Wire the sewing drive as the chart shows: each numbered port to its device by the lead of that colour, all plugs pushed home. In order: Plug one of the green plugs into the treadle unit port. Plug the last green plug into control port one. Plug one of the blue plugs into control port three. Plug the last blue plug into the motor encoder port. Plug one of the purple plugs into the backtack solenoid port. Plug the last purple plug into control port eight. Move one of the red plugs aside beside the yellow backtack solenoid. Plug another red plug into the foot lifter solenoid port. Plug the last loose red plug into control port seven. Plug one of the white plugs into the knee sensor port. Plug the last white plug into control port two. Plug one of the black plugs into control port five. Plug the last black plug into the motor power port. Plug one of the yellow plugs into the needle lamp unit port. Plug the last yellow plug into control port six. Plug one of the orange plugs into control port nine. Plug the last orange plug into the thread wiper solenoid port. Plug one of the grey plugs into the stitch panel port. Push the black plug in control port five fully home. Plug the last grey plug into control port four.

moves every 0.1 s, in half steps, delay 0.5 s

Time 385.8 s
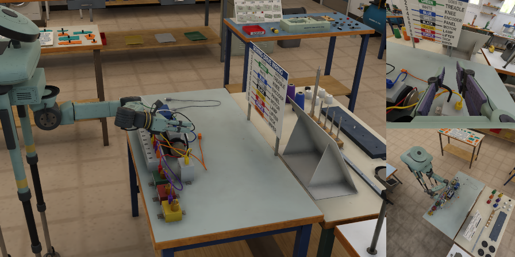C529 R494708635589533532540481410026e433718700

R512496552477474514500e490472513
R514496553480472513500e490472508
R516498554480472513500e490472508
R514498553480472513500e490470505
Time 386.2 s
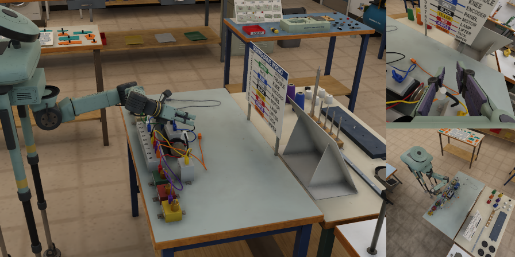C529 R497707647577550539558471424026e430705706

R513498555483470513500e493472500
R513500555483468513500e491472499
R512506552484468511500e495476497
R514518553485468512500e499486494
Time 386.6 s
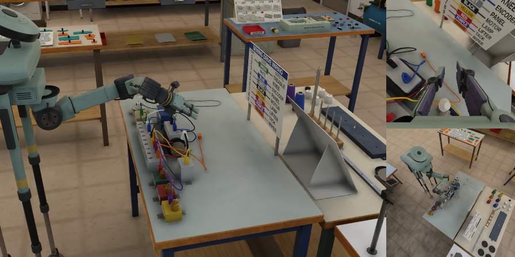C529 R501706659562565544575466443026e428698709

R515534552487468513500e501498494
R515544552488468511500e504504493
R512548552490466513500e505510492
R511552554490466513500e510512487
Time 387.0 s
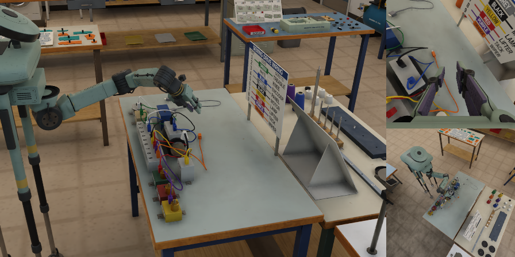C529 R504706671545577546589468466026e426692710

R512554552493466512500e511514483
R514558553493466512500e515518476
R513552548495464508500e513510471
R507534530497440486500e505490480
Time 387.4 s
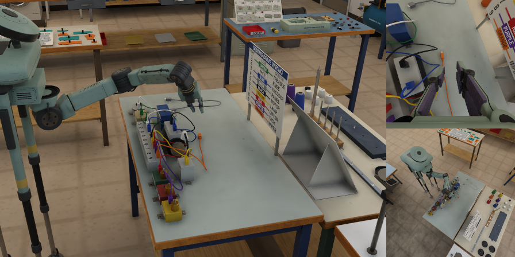C529 R507712682526585546597475492026e426691708

R504508509502416463500e495484492
R500498500503404453500e498494499
R501498498502402452500
R500502500502402452500
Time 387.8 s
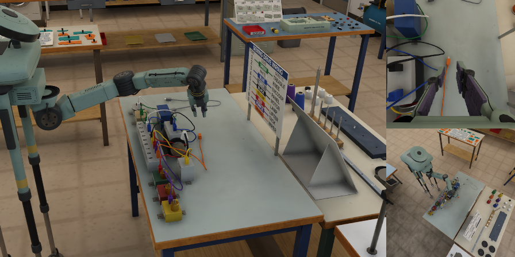C529 R510724694505589545597485519026e429694704

R500500500502400452500
R500500500503402453500e498496499
R500500500503400453500e497488498
R500498500503400450500
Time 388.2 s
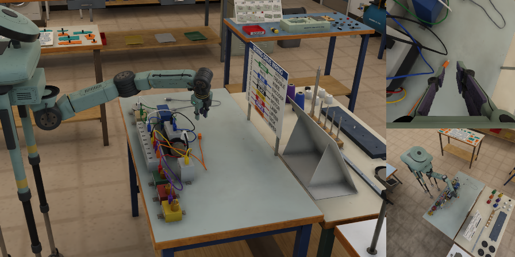C529 R511728697498590544567469567026e429693701

R500500500503400450500
R500502500502400452500e500504500
R500500500502400452500
R500498500503402453500e499498497
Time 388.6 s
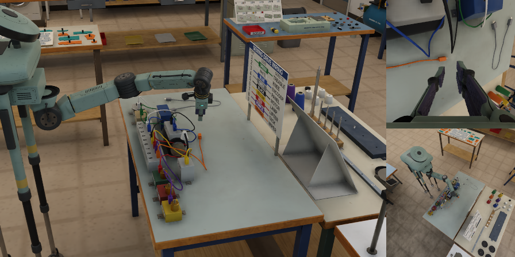C529 R511728698498590543492457590026e430694701

R500506500501410456500e498494503
R500532500501444472500
R499560502501478491500
R501576498e498528518
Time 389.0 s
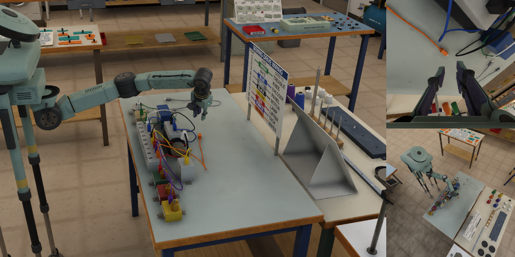C529 R511728698498590544421472554026e429694701

R501570498e494516517
R499542502e495506511
R500514500
hold
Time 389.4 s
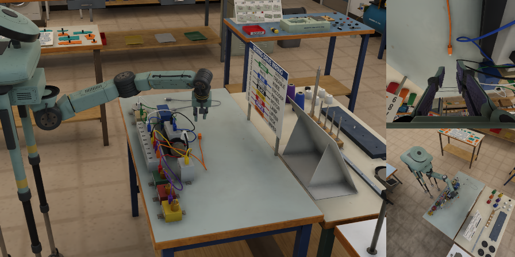C529 R511731698498590544400499498026e429694702

hold
R500500500
hold
hold
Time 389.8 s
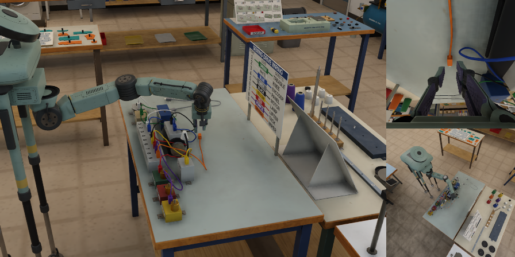C529 R511744698498590544400500496026e429699705

hold
hold
R497500501
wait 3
R502524508501500498500
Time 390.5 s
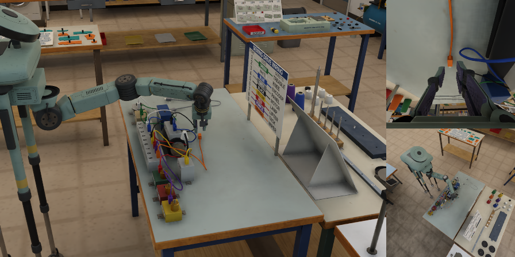C529 R511744698498590544400499496026e429699705

R502548515
R502552513
R502538504
R500524500500502500500
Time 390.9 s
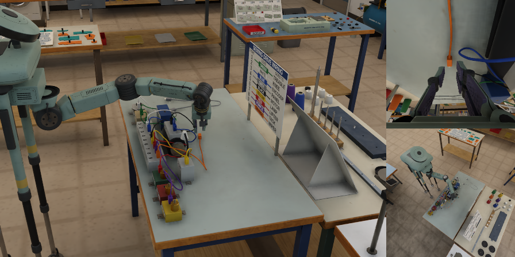C529 R511744698498590544400499496026e429699706

R498516499
hold
hold
R502498501498500499482
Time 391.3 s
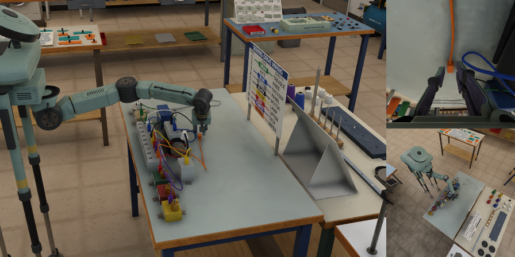C529 R511753700498590544400500496026e429703708

hold
R500500500
hold
hold
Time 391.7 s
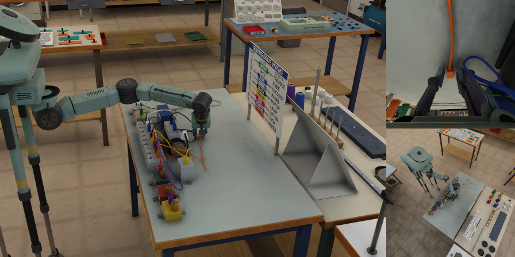C529 R511756700498590544400500497026e429705709

hold
hold
hold
R500498500
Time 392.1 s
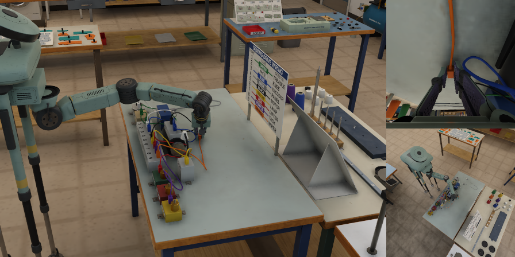C529 R511756700499590544400500497015e429705709

R500482500
R500458500e500474493
R500430500e498460487
R499408502e497452482
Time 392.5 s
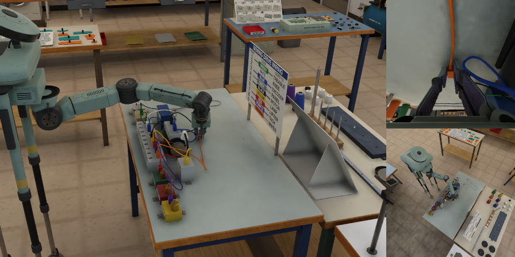C529 R511756700499590544400500497014e429705709

R498400499e499452476
R498400499e500454469
R500400500e499454464
R500406500e499458460
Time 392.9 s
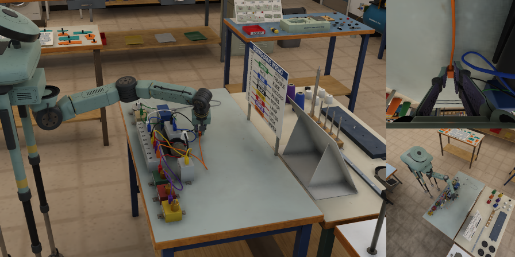C529 R511750700499590544400500497014e429702709

R498444499
hold
hold
hold
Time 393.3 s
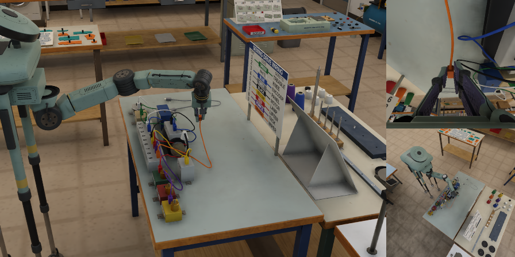C529 R511728700499590543400500497014e428692704

R500500500
R500488500
R502452501
R500428500
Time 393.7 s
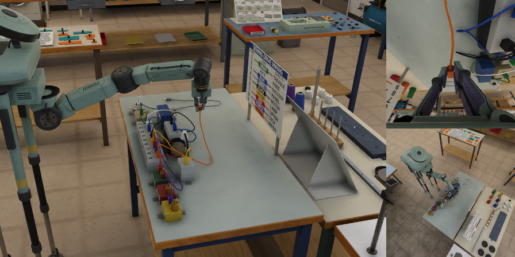C529 R511718700499590544400500497014e428686699

R498450499
R500486500
hold
R500500500
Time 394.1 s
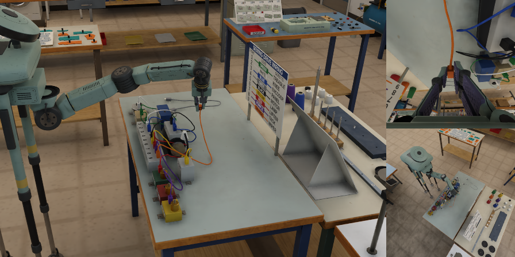C529 R511716700499590544400500497014e428686698

hold
B498499500
B494493500
B487485500
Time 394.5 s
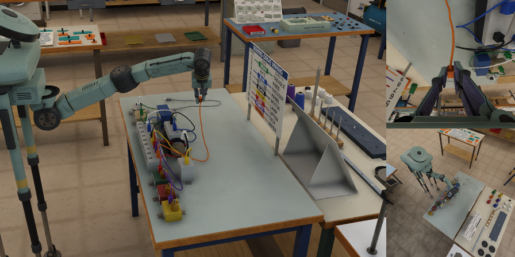C529 R511708700499590544400500497014e428683691

B481478500
B475472499
B471466499
B468463500
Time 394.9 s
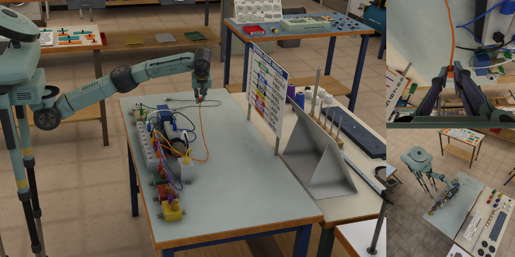C529 R510708699499590544400500497014e428683691

B468462500
B468462500
B468463500
B470465500
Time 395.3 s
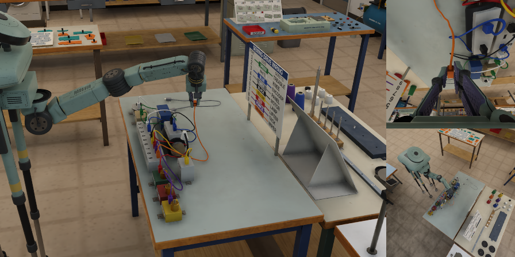C529 R503708688499590543400500497014e422683681

B474470499
B480477499
B486484500
B492491500
